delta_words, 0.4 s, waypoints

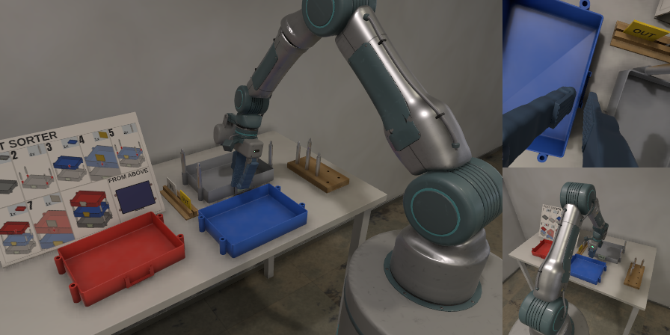R -39 605 971, -16 98 -13, -57 1 82, 17. Camera 1465, 0 49 87, 100 0 0

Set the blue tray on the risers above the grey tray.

R left 10 down 55 near 15 tipaway 0
